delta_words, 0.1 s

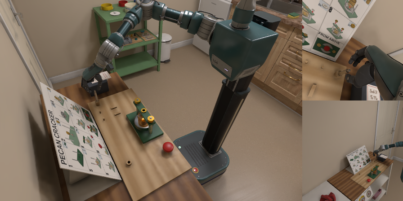R -278 622 714, -1 100 0, -94 -1 -33, 28, tips 15 25 124, 24 68 125, 6 69 125, -10 40 66, -21 39 60. Base. Camera 746, 1 70 71, 100 -2 0

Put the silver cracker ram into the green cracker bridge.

R down 17 near 1 close 1t500500500m500499500r500500500l500500501 B500500500
